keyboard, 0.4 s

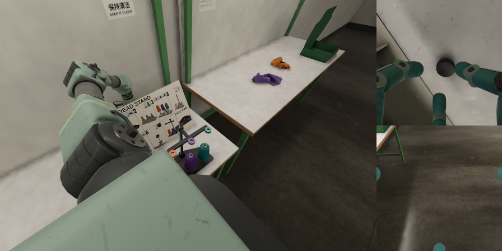R 636 221 -159, 74 35 58, 40 47 -79, 142, tips 0 -82 147, 71 41 147, -71 41 147. L -328 645 608, 7 99 -8, -71 11 70, 44, tips 0 30 146, 26 -15 146, -26 -15 146. Base. Head 50 50. Camera 712, 0 77 64, 100 0 0

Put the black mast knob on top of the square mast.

R> a2 r1 s1 L> a1 s1 x1 B 11 1 0.0
